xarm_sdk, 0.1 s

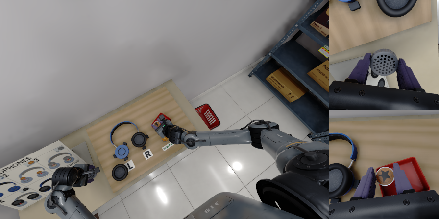R 440 -106 84, 68 20 -71, 28 -96 0, 39. L 371 329 100, 0 0 -100, -89 46 0, 55. Base. Camera 208 -28 938, 31 -18 -93, -50 -86 0
right.set_servo_cartesian([440.0, -106.0, 84.2, 179.9, -45.2, 16.3])
right.set_gripper_position(349)
left.set_servo_cartesian([370.5, 328.5, 100.4, -180.0, -0.2, -117.2])
left.set_gripper_position(495)
base.move(0.0, 0.0, 0.0)

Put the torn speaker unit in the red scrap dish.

right.set_servo_cartesian([444.7, -137.6, 80.2, 179.8, -45.2, 15.8])
right.set_gripper_position(306)
left.set_servo_cartesian([370.7, 328.6, 100.6, -180.0, -0.1, -117.2])
left.set_gripper_position(405)
base.move(0.0, -0.1, 0.0)
